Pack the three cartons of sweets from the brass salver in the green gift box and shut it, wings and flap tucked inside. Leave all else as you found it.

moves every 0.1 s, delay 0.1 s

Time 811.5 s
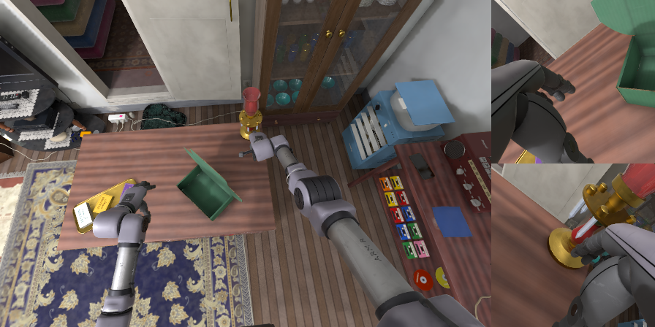C569 R509721354500600500491500600096t515488623i526605624m505606625r484606622l460602603e543622274 L403700286500600500509500400096t515512623i526395624m505394625r484394622l460398603e419647182

hold
R504504499502499499500t500503501i500497501m500496500r500496500l501497501e502510492 L496501496499496500500t500497501i500503501m500504500r500504500l501503501
R511511497505498496500t500507501i499493501m500493500r501493500l501495503 L489503490498491499500t500493501i499507501m500507500r501507500l501505503
R522517495511497495500t500510501i499490501m500490500r501490500l501493503 L479505481497484499500t500490501i499510501m500510500r501510500l501507503
R531518496519496497500t500511500i499490500m500490500r501490500l501494503 L471506475496478498500t500489500i499510500m500510500r501510500l501506503
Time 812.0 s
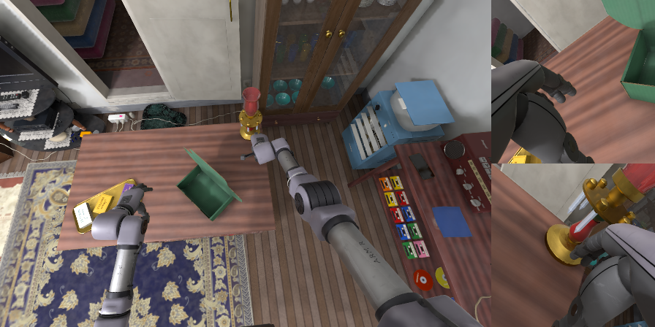C569 R512724354503600505489495599092t515493624i525599626m505601625r484601622l461598605e544625271 L400701283501600498518498402092t515507624i525401626m505399625r484399622l461402605e418646181

R537513495525495499500t500510500i499491500m500489500r501490500l501495502 L465508469495473498500t500490500i499509500m500511500r501510500l501505502
R538501496530493501500t500510500i499490500m500489500r501490500l501494502 L461509465495469499500t500494500i499509500m500510500r501510500l501506502
R536487497532491501500t500511500i499490500m500489500r501489500l502492502 L459509463495467499500t500485500i500507500m500505500r501506500l501507502
R532477493530490501500t500506500i499491500m500495500r500495500l502491501 L461510463496467499500t500497500i500499500m500501500r500501500l501506501
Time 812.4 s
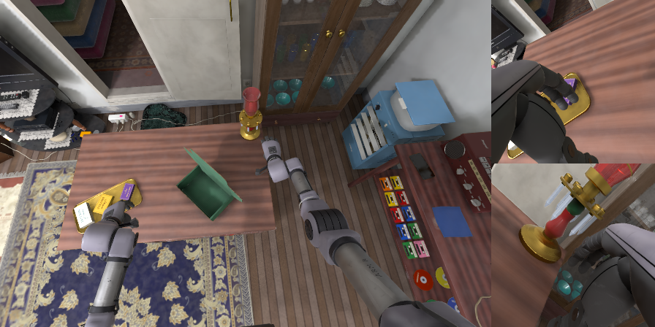C569 R527727354503591541481460590065t515506624i524587626m505587625r486587622l463590608e552639256 L385704270506600493555491417068t515495624i524413626m505412625r486412622l463410608e410641174

R528470492528487499500t500504500i500497500m500495500r500495500l502493501 L460510462496467500500t500499500i500501500m500502500r500501500
R527466490527483495500t500501500m500499500r500496500l501495500 L459510460496466501500
R524464491525479491500t500512499i500495499m500496499 L460509459497465502500
R521463492522476487500t500501500i500498500m500498500 L459509458497464502500r500501500
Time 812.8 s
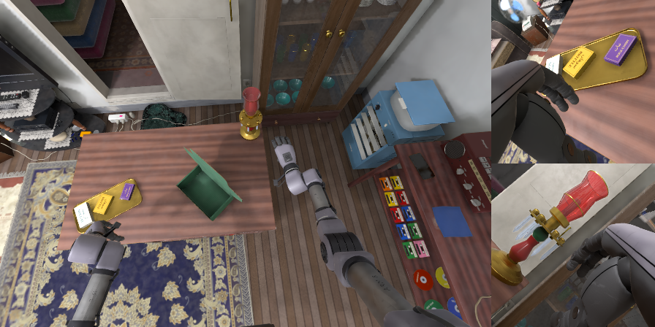C569 R538713351494568573462431561054t515512624i524581626m505582625r486580622l465581609e563646241 L368708254510599491587487453062t515492625i524414626m505414625r486414622l464415609e401634169

R519464493518475485500t500503500i500497500m500498500 L460509457498464502500
R517465494514476485500t500497500i500501500 L460509457498464503500
R515469494510479486500 L461509456498465503500
R512473496507482487500 L462507457498465503500
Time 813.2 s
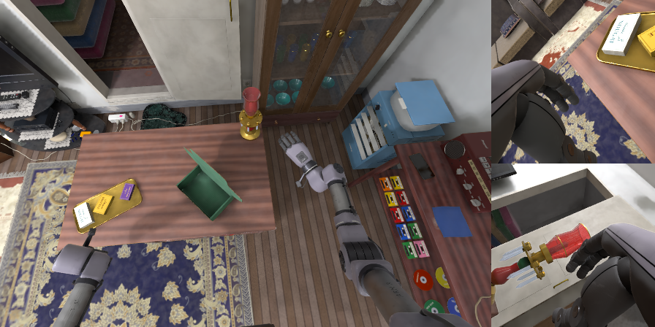C569 R545698348479552583432432526048t515515624i523578625m505579625r486579622l465580609e575647235 L351712235511599494599489503062t515492625i524415626m505415625r486414622l464415609e393627167

R509478497505485489500 L463506457498465504500
R506483498504489492500 L465506457499465505500
R505487498503493494500 L466506456499465505500
L469504459499468505500
